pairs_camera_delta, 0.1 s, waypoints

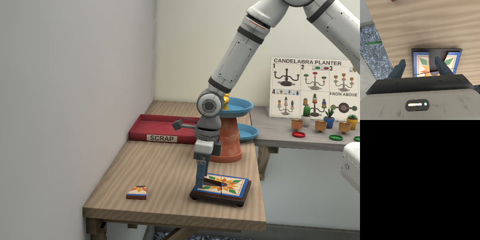R 62 165 1346, -9 95 29, 19 -27 94, 79. Camera 597, 3 -96 -28

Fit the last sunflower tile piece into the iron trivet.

position x=-107 y=-11 z=+0 rotation rx=+0.2 ry=-7.4 rz=-4.1 grip=+8
